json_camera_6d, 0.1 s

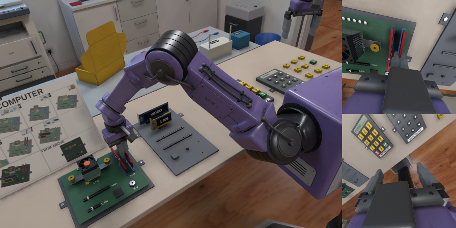R 484 -306 965, 8 78 62, 99 -12 2, 94. L -171 140 923, 8 78 62, 83 -40 39, 5. Base. Camera 718, -8 -78 -62
{"right": {"position": [0.484, -0.306, 0.965], "rotation": [-0.085, -0.617, 0.782, 0.993, -0.116, 0.016], "gripper": 0.094}, "left": {"position": [-0.171, 0.140, 0.923], "rotation": [-0.552, -0.487, 0.677, 0.830, -0.397, 0.391], "gripper": 0.005}, "base": [0.000, 0.000, 0.000]}

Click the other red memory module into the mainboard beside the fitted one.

{"right": {"position": [0.485, -0.306, 0.965], "rotation": [-0.085, -0.618, 0.782, 0.993, -0.116, 0.016], "gripper": 0.094}, "left": {"position": [-0.170, 0.141, 0.924], "rotation": [-0.550, -0.488, 0.678, 0.831, -0.396, 0.390], "gripper": 0.000}, "base": [0.000, 0.000, 0.000]}
